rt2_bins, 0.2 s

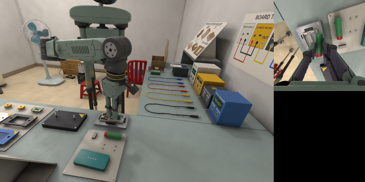R 739 33 920, -4 -7 -100, 82 -58 1, 17. Base. Camera 1161 16 1241, -86 21 -47, 21 98 5

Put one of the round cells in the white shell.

0 123 129 127 127 129 166 234 128 128 128
